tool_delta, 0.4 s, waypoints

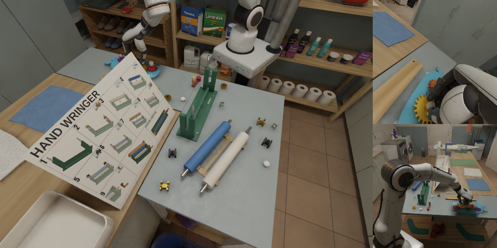R -245 525 782, 0 100 0, -94 0 34, 11, tips 20 50 176, 35 82 178, 8 82 177, -15 61 80, -31 60 72. Base. Camera 593, 0 81 59, 100 0 0

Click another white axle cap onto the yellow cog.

R500499499500500500509t500494500i500507500m500506500r500500501l501500500 B500500500
